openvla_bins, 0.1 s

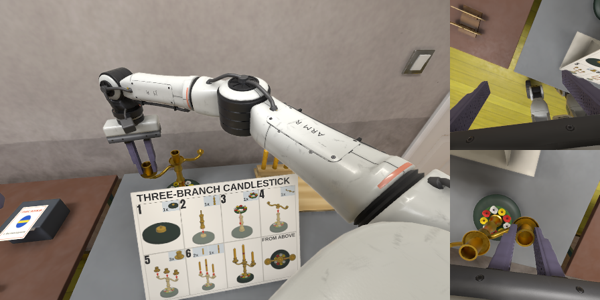R -240 56 580, 0 80 60, -97 15 -20, 29. L -380 95 227, 0 80 60, 79 -37 49, 128. Base. Head -38 37. Camera 596, 0 -80 -60

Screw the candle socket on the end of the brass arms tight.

128 128 128 128 156 149 0 128 128 128 128 128 128 255 128 128 128 128 128
